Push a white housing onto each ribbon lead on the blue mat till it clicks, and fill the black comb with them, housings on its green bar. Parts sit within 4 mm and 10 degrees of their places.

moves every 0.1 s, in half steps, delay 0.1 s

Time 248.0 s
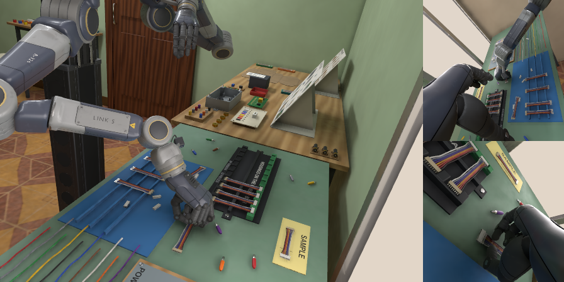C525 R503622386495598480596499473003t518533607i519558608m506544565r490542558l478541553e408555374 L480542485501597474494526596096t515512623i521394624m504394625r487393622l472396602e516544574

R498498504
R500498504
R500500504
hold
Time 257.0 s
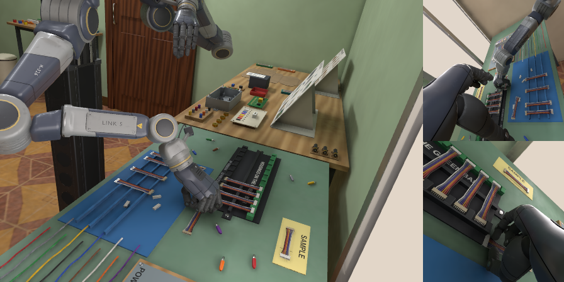C525 R508622401502600499594498465004t514533607i519559608m507545563r489543556l478542551e410565380 L479542485501597474494526596096t515512623i521394624m504394625r487393622l472396602e516544575

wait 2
R500500504t503511494i502489494
R498500504t500499500i500499500
R497500501t500498500i500501500
R496500498t500497501i500503500
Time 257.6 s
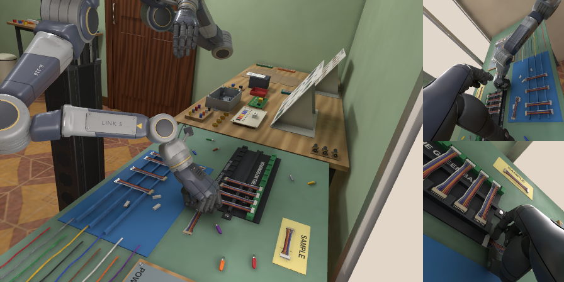C525 R508622401502600499594498465004t514533607i519559608m507545563r490543556l478542551e410565380 L480542485501597474494526596096t515512623i521394624m504394625r487393622l472396602e516544575

R496500491t500498500i500503500
R493500487
R494500490t500499500
hold
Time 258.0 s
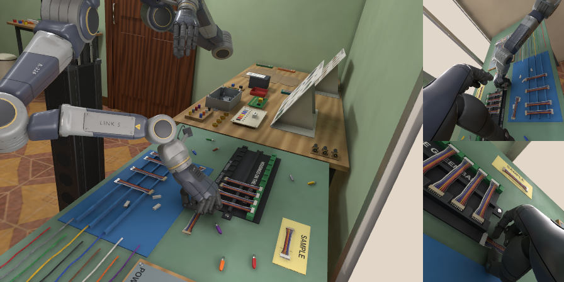C525 R507622400502600500594498465008t514531607i519562608m507545563r490543556l478542551e409564379 L480542485501597474494526596096t515512623i521394624m504394625r487393622l472396602e516544575

hold
Rt499499500
hold
R498500504500492500500
R497500505500486500500
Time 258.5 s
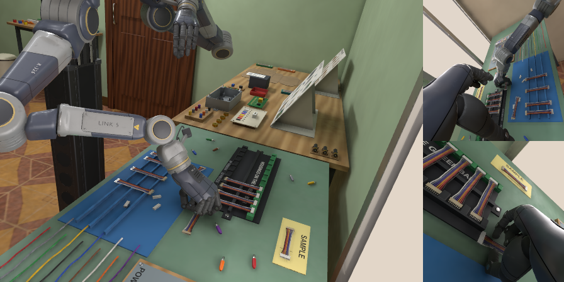C525 R507622399502600500594498466008t513530607i519562608m507545563r490543556l478542551e408564379 L480542485501597474494526596096t515512623i521394624m504394625r487393622l472396602e516544574

R498500504500490500500t500499501i499500500
hold
hold
Rt504505500i500496500m500499511r500497510l501497509
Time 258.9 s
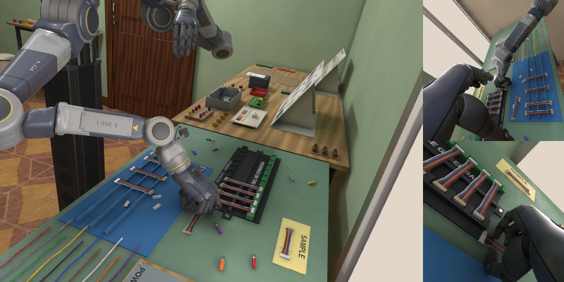C525 R507622400502600500596498471009t513530607i518562608m507545563r490543556l478542551e408562378 L480542485501597474494526596096t515512623i521394624m504394625r487393622l472396602e516544574

R497500501
hold
Rt502502499
Rt502505496i501493496m499500500r500500499l500500499
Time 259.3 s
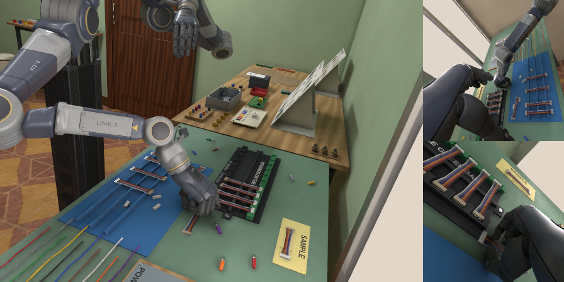C525 R507622400502600500596498471003t516534607i518559608m507544574r490540566l479539559e408562378 L480542485501597474494526596096t515512623i521394624m504394625r487393622l472396602e516544574

Rt503511493i503487492m500500497r500500497l501500497
Rt502515491i503485490
Rt502513493i502486492m500500497r500500497l501501497
R500498504m500500497r500500497
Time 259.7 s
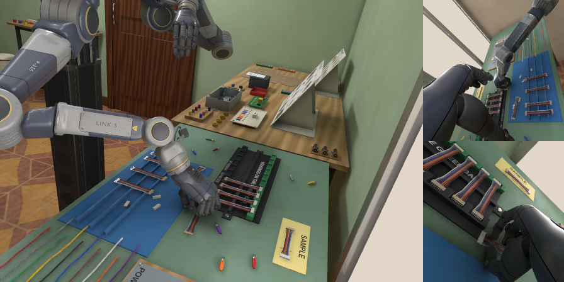C525 R507623399502600500596498471003t517533606i520558608m506544571r490540563l479539557e408562378 L480542485501597474494526596096t515512623i521394624m504394625r487393622l472396602e516544574

Rt502512494i501487493m500500497l501501498
R500498504t501511494i500488493m500500497r500501497l500500498
Rt501510495i500490494m500500497l500500498
Rt502508495i502491495m500500497r500501497l500500498
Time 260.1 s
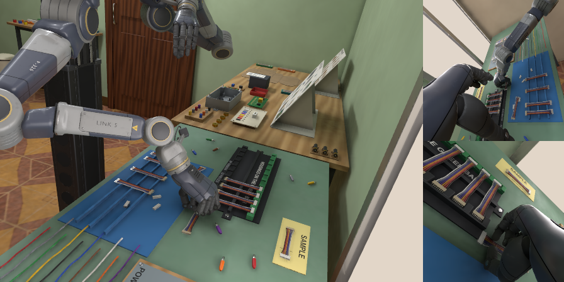C525 R507622399502600500596498471003t517533607i518558608m506544567r490541559l479540554e408562378 L480542485501597474494526596096t515512623i521394624m504394625r487393622l472396602e516544574

Rt501507496i501492496m500500497r500501497l500501498
Ri501493496
Rt501506497m500501498r500501498l500501499
Rt501505497i501494497r500501499l500501499
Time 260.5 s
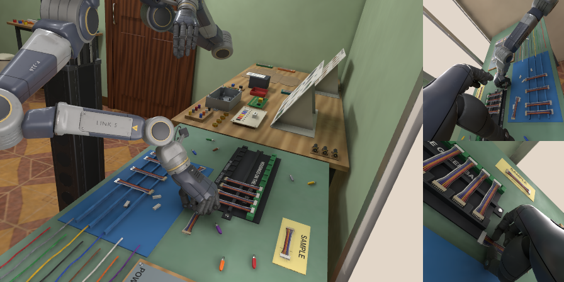C525 R507622399502600500596498471003t517533607i518558608m506544564r490542557l478541552e408562378 L480542485501597474494526596096t515512623i521394624m504394625r487393622l472396602e516544574

R499498502500502500500
R499498502500506500500
R499500502498508499500
R499500502498510499500r500501500
Rt500504497
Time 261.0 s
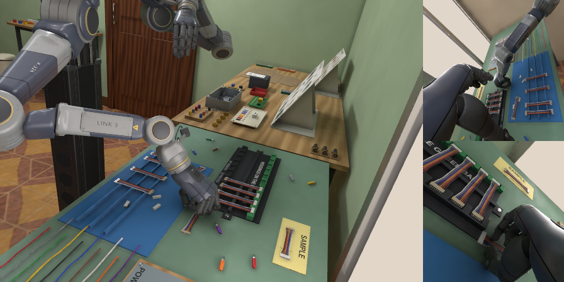C525 R507622399502600500595498468003t517533607i518558608m506545563r490542556l478542551e408563379 L480542485501597474494526596096t515512623i521394624m504394625r487393622l472396602e516544575

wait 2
Rt500503498i501497498
Rt500501500i500499500
Rt500499500i500501500
Rt500497501i499503500
Rt500497500
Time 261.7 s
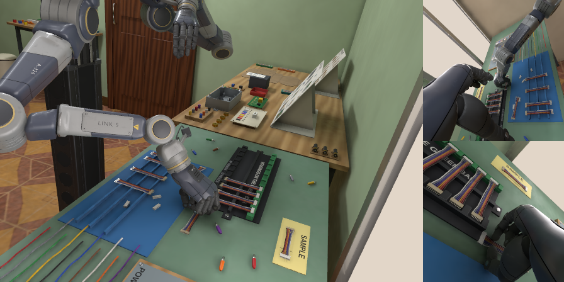C525 R507622399502600499594498465004t517533607i518558608m506545563r490543556l478542551e408564380 L480542485501597474494526596096t515512623i521394624m504394625r487393622l472396602e516544575

Rt500499500i499503500m500500501r500499501l500500501
Ri500502500
Ri500501500
R498500499
R497500494
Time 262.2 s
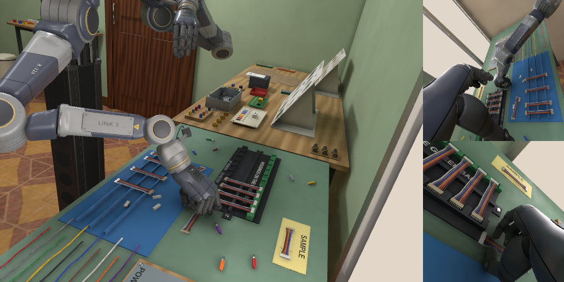C525 R507622400502600499594498465007t517531607i518562608m506545564r490542557l478542552e408564380 L480542485501597474494526596096t515512623i521394624m504394625r487393622l472396602e516544575

R496498491
hold
Rt500501500m500499502r500500501l500499501
Rm500499505r500498503l501498503
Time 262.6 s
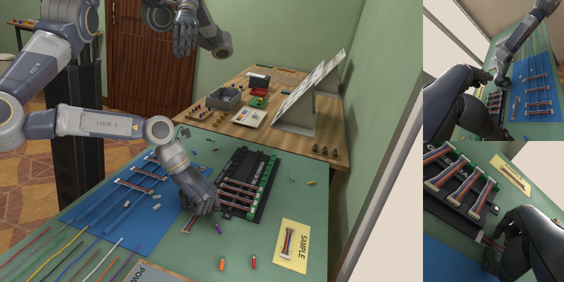C525 R507622398502600499594498465007t517531607i518562608m506545564r490542557l478542552e407564379 L480542485501597474494526596096t515512623i521394624m504394625r487393622l472396602e516544575

Rt501501500m500500506r500498506l500500503
Rt501505500i501495500m500500508r500499508l501499507
hold
Ri500494500
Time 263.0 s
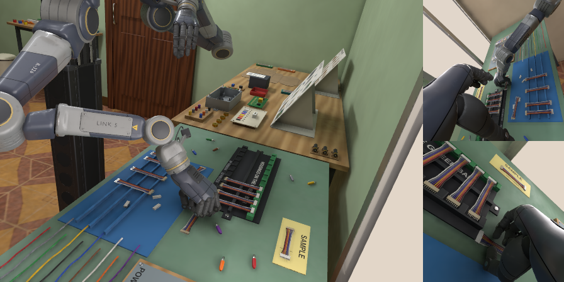C525 R507622398502600499594498465005t517533607i518561608m506544570r490540563l478540556e407564379 L480542485501597474494526596096t515512623i521394624m504394625r487393622l472396602e516544574

Rt500500498i500497498
R497502501t501508494i502490494m500500498r500500498l500500498
R497504501t502516489i504484489m500500497r500500497
Rt503520487i504482487m500500497l501500497
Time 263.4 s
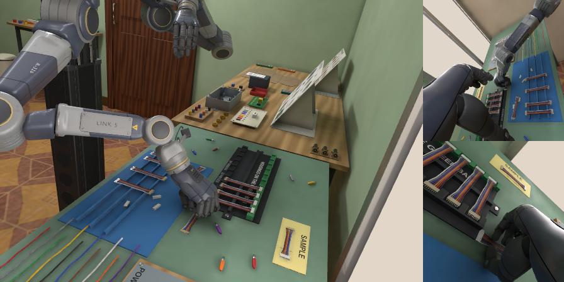C525 R507622398502600499594498465002t518534607i518558608m506544573r490541566l479539559e407564379 L480542485501597474494526596096t515512623i521394624m504394625r487393622l472396602e516544575

R499504502m500500497r500500497l501501497
Rt503521487i505481487m500500497r500500497
Rm500500497l500500498
Rm500500497r500500497l500500498
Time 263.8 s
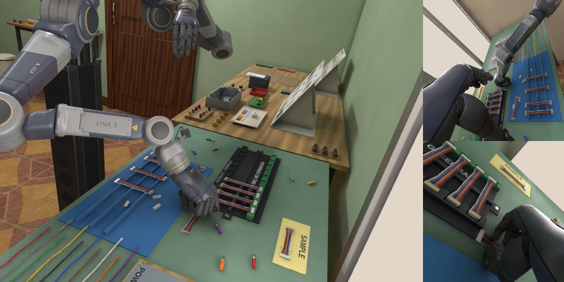C525 R507623398502600499594498465002t518534606i518558608m507544569r490541561l479540555e407564379 L479542485501597474494526596096t515512623i521394624m504394625r487393622l472396602e516544575

hold
Rm500500497r500500497l500501498
R497506501
hold
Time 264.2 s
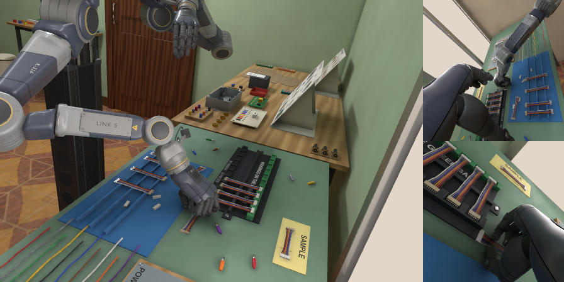C525 R507623398502600499594498465002t518534606i518558608m507544566r490540559l479540553e407564379 L480542485501597474494526596096t515512623i521394624m504394625r487393622l472396602e516544575

Rm500501498r499501498l500501498
hold
R499506502
R500506504r500502499
R501506507
R502506510
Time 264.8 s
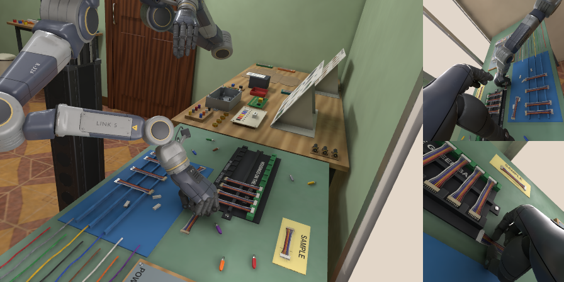C525 R507623398502600499594498465003t517534606i518558608m507545563r490542556l478542551e408564380 L479542485501597474494526596096t515512623i521394624m504394625r487393622l472396602e516544574

R502506513502500501500
R503506515
R505506516
R506504519
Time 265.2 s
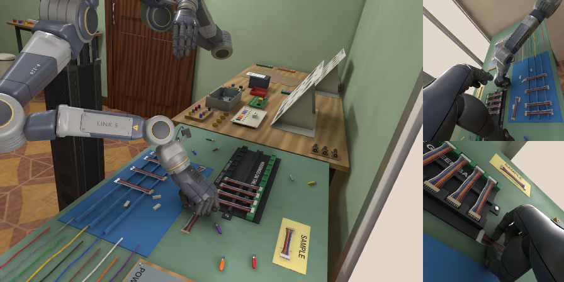C525 R507623398502600499593498464003t517534606i518558608m507545563r490543556l478542551e408565380 L479542484501597474495526597096t515512623i521394624m504394625r487393622l472396602e516544574

R505504521
R506504523
R506504526
R507504529
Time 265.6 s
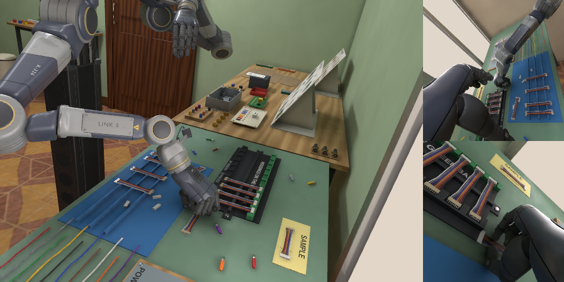C525 R507623399502600499593498464003t516534607i518558608m507545563r490543556l478542551e408565380 L479542484501597474495526597096t515512623i521394624m504394625r487393622l472396602e516544574

R506506528
R506504531
R507504533
R509504534
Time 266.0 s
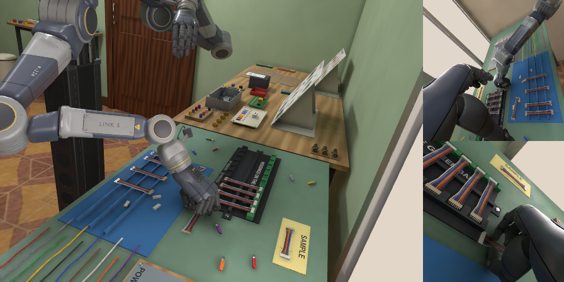C525 R508622400502600499593498464003t514534607i518558608m507545563r490543556l478542551e410566380 L479542484501597475495526597096t515512623i521394624m504394625r487393622l472396602e516545575

R508506532
R507504533
R508504536
R509504539
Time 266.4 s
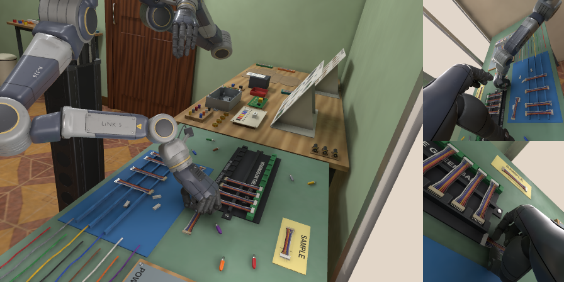C525 R508622400502600498593498463003t513534607i518559608m507545563r490543556l478542551e410566381 L479542484501597474495526597096t515512623i521394624m504394625r487393622l472396602e516545575

R506502535
R507502538
R509502539
R510504541
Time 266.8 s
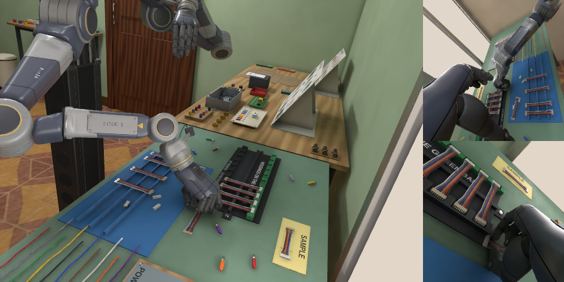C525 R508622401501600498593498463003t512534607i518559609m507545563r490543556l478542551e411567381 L479542484501597475494526597096t515512623i521394624m504394625r487393622l472396602e516545575

R510504541
hold
hold
R508502536
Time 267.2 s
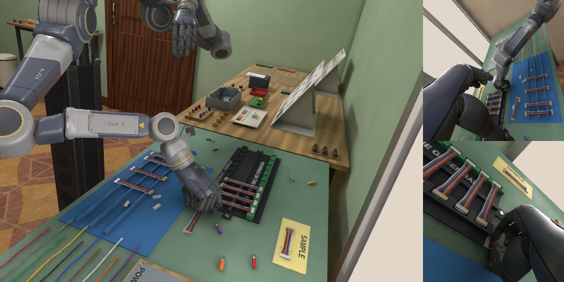C525 R509622402501600498593498463004t510533607i518559609m507545563r490543556l478542551e411567381 L479542484501597475495526597096t515512623i521394624m504394625r487393622l472396602e516545575

R506502531
R505500525
R502500522
R500500516
R499500511
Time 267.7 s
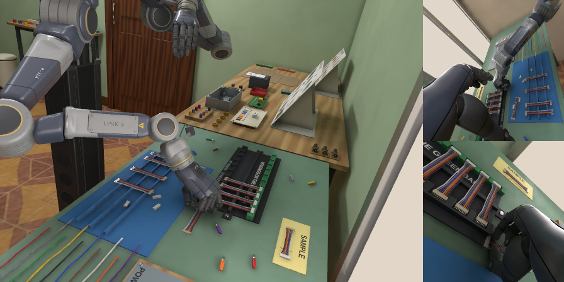C525 R509622402501600499593498463004t511533607i518559609m507545563r490543556l478542551e411567381 L479542484501597474494526597096t515512623i521394624m504394625r487393622l472396602e515545575

R497500505
R496500500
R496500498
R496500498
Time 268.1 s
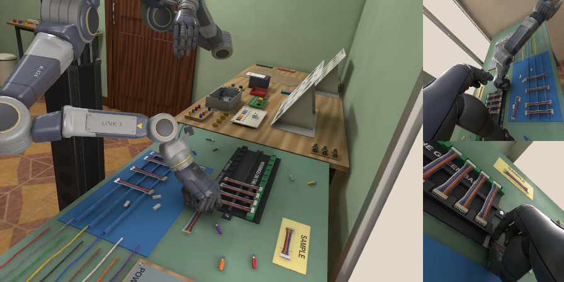C525 R508622402502600500594498465004t513533607i518559609m507545563r490543556l478542551e409566381 L480542485501597474494526596096t515512623i521394624m504394625r487393622l472396602e516544575

hold
hold
Rt507522486i505479486
Rt504514492i503487492
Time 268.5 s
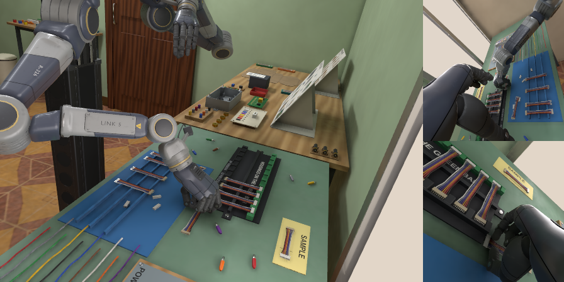C525 R508622401502600500594498465004t513533608i518559609m507545563r490543556l478542551e409566380 L480542485501597474494526596096t515512623i521394624m504394625r487393622l472396602e516544575

R498500499t501503499i501497499
Rt500499500i499501500
Rt500497500i498503500
Rt500496500i499504500
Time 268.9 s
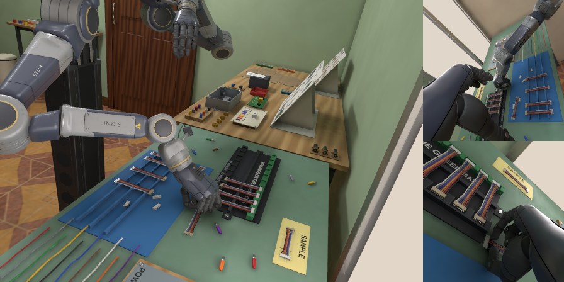C525 R508622401502600500594498465004t513533607i519558609m507545563r490543556l478542551e409566380 L480542485501597474494526596096t515512623i521394624m504394625r487393622l472396602e516544575

Rt500497500i499504500m500500501
Rt501500500m500499502r500499502l500499501
R498498499
R497500496l500500501
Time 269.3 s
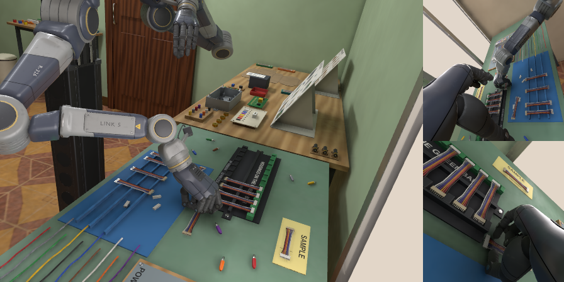C525 R508622401502600500594498465009t513530607i518563609m507545564r490543556l478542551e409566380 L480542485501597474494526596096t515512623i521394624m504394625r487393622l472396602e516544574

R495500493t501501500m500500502r500500502l500500501
R493498492t502501500i500499500m500500505r500498503l501499504
hold
R498500499r500499503l501499502
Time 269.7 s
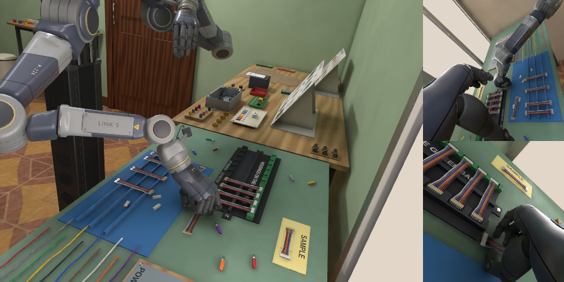C525 R507622399502600500594498465007t515531607i518563609m507544568r490541560l478540554e408565380 L480542485501597474494526596096t515512623i521394624m504394625r487393622l472396602e516544574

Rt501500499i500500499m500500503r500501503l500499502
Rt501500499m500499503r500501503l500499502
Rt502503499i501498499m500500504r500500504l500499504
Rt502506497i501493497m500500502r500499502l501500502
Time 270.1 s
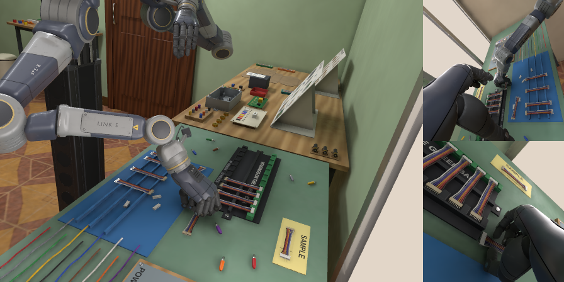C525 R507622399502600500594498465006t516531606i518562608m507543572r490541563l478539557e408565380 L480542485501597474494526596096t515512623i521394624m504394625r487393622l472396602e516544574

Rt501501500i500499500m500500502r500499502l500500502
Rt500502499i500498499
Rt501510495i502491495m500500498r500501498l500501498
Rt502517490i503484490m500500497r500500497
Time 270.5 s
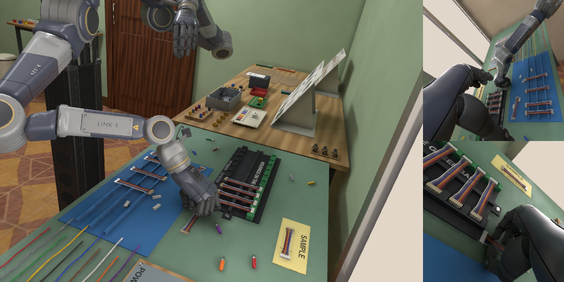C525 R507622399502600500594498465003t518534606i518560607m507543574r490540566l478539559e408565380 L480542485501597474494526596096t515512623i521394624m504394625r487393622l472396602e516544574

Rt503519489i504482489m500500497r500500497l501501497
Rm500500497r500500497l501501498
Rm500500497r500500497l501501498
R498494499t502518489i503483490m500500497r500500497l500500498
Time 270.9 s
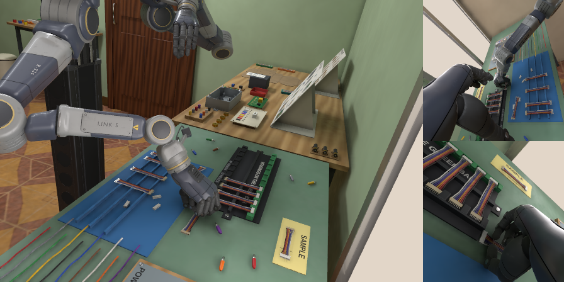C525 R507622399502600500594498465002t518535606i518560607m507543570r490540562l479540556e408565380 L480542485501597474494526596096t515512623i521394624m504394625r487393622l472396602e516544575

R498490499t502517490i503484491m500500497r500500497l500500498
R498484499t502516490i503485491m500500497l500500498
R497482501t502514492i502486491m500500497r500501497l500501498
Rt502513493i502487492m500500497l500501498
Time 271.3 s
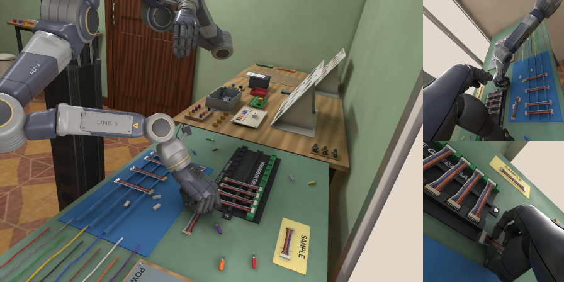C525 R507620399502600500594498465002t518535606i519560608m507543566r490540559l479541553e408564380 L480542485501597474494526596096t515512623i521394624m504394625r487393622l472396602e516544575

Rt502512493i503488493m500501498
Rt501511493r499501499l500501499
Ri501489493m500501499
Rt501510494m500501499r499502499
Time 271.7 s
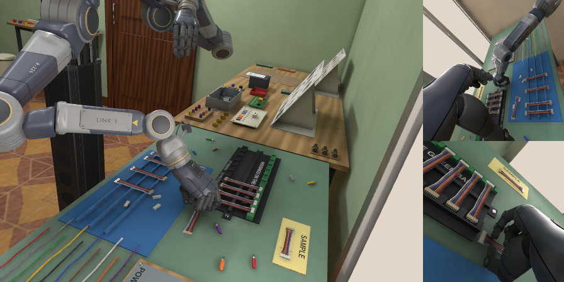C525 R507619399502600500594498465002t518535607i521560608m507544563r490541557l478542552e407564379 L480542485501597474494526596096t515512623i521394624m504394625r487393622l472396602e516544574

hold
hold
R500496500
R500488500
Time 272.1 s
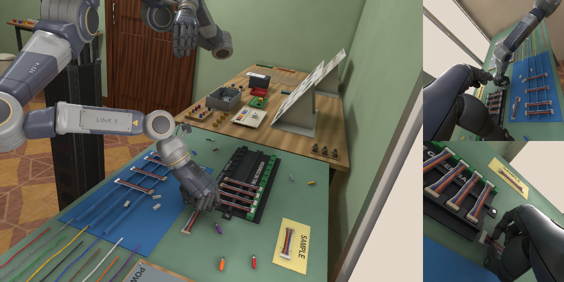C525 R507619399502600500594498465003t518535606i519560608m507545563r490543556l478542551e408564379 L480542485501597474494526596096t515512623i521394624m504394625r487393622l472396602e516544574

R497478501
R497466501
R501456503500502500500
R515452515500516500500e540500494
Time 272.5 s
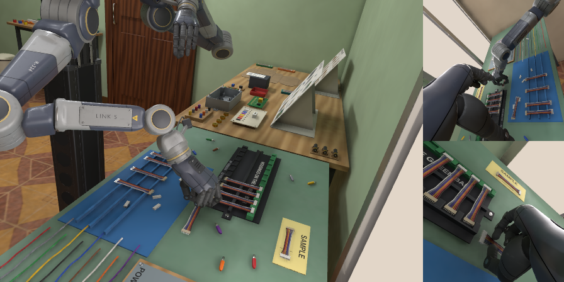C525 R507614399502600500594498465003t518535606i519559608m507545563r490543556l478542551e408562378 L480542485501597474494526596096t515512623i521394624m504394625r487393622l472396602e516544574

R530452529500534500500e575518504
R546454545499550502500e615542527
R557460555499562502500e645542546
R560476562499570502500e661516552
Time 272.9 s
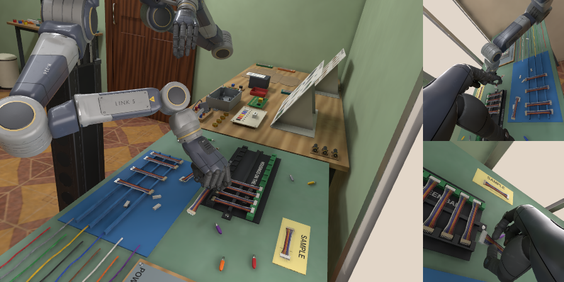C525 R513604404501600499583498444003t518535606i519559608m507545563r490543556l478542551e423566380 L479542485501597474494526596096t515512623i521394624m504394625r487393622l472396602e516544574

R562492563499572502500e664480549
R565498562498574499500e660454556
R569496566498580499500e649456586
R570498569498580499500e628470613
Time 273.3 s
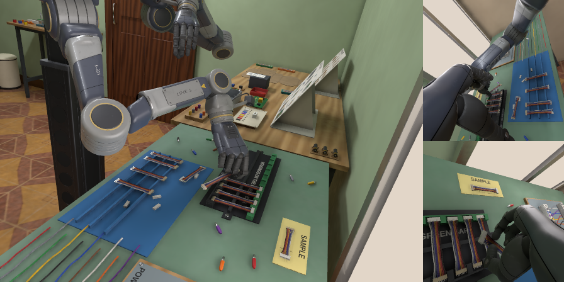C525 R527602417500600499542499409003t518535606i519559608m507545563r490543556l478542551e458564391 L480542485501597474494526596096t515512623i521394624m504394625r487393622l472396602e516544574

R561508564498570499500e597476615
R552514555501562498500e573474609
R546520545501554498500
R539532537500544500500
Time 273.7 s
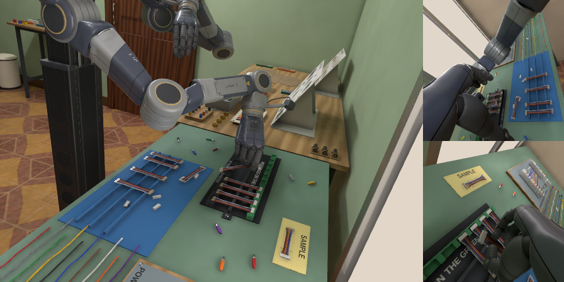C525 R542603431499600498488498401003t518535606i519559608m507545563r490543556l478542551e480557415 L480542485501597474494526596096t515512623i521394624m504394625r487393622l472396602e516544574

R525536525498530499500
R509532509499514497500
R498528499501504498500
R496532495
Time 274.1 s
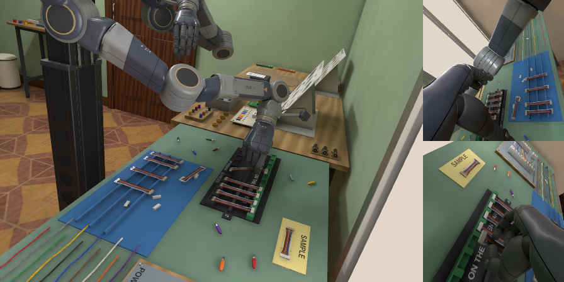C525 R548611437500600498465498406003t518535606i519559608m507545563r490543556l478542551e487553432 L480542485501597474494526596096t515512623i521394624m504394625r487393622l472396602e516544574

R497530496
R498522499
R497512501
R496506498
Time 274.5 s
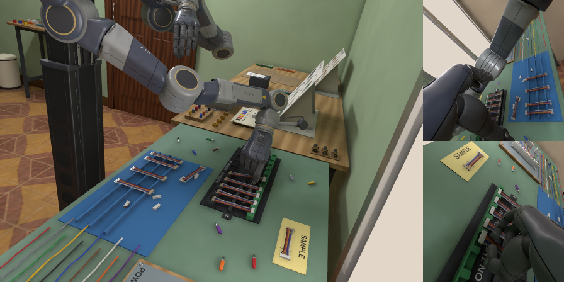C525 R548616437499600499465498406003t518535606i519559608m507545563r490543556l478542551e486554434 L480542485501597474494526596096t515512623i521394624m504394625r487393622l472396602e516544574

R496500498
hold
hold
hold
